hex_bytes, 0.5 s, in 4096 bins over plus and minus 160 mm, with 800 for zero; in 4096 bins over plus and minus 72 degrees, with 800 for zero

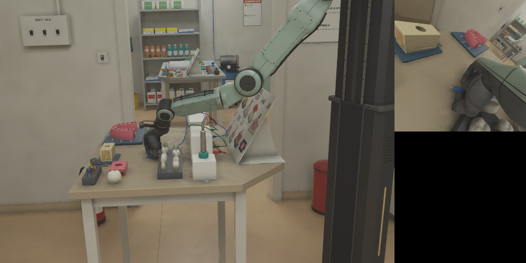R -212 553 1625, -6 100 -3, -41 0 91, 16, tips 22 32 128, 23 81 130, 8 53 90, -14 49 80. Base. Camera 550, -1 26 96, 100 3 0

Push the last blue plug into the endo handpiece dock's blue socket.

800800800800800800F068028278018097BD7FE800800800800800800800800800
